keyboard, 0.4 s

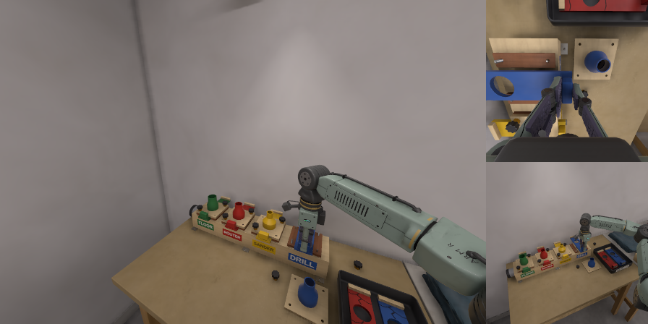R 211 430 450, 0 100 0, -45 0 -89, 17. Base. Camera 568, 0 29 96, 100 0 0

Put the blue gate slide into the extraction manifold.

> a1 f4 w1 k1 l3 x6
